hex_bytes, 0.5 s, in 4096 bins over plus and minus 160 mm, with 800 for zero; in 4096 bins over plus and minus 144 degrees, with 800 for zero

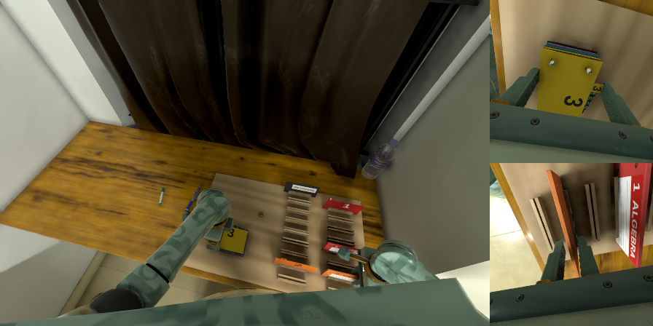R 331 721 112, 0 100 0, 22 0 97, 20. L -82 728 251, 0 100 0, 23 0 97, 90. Base. Camera 1540, 0 80 60, 100 0 0

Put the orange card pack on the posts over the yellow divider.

7FE80680C800800800FFF80B7FE82080080080037D800800800
